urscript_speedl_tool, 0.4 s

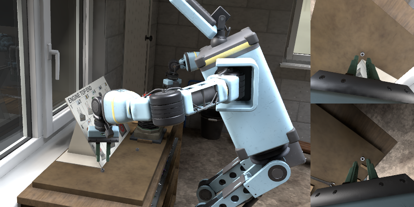R 139 583 2037, 0 100 2, 80 -1 60, 25. L -157 585 1160, 1 100 0, -99 0 -15, 24. Base. Camera 665, 2 29 96, 100 -7 0

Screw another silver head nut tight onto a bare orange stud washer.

speedl(in_tool([0.000, 0.000, 0.000, 0.00, 0.00, 0.00]), a=5) # right
rq_move(197) # right
speedl(in_tool([0.003, 0.002, 0.057, 0.00, 0.02, 0.00]), a=5) # left
rq_move(200) # left
set_base([0.000, 0.000, 0.000])
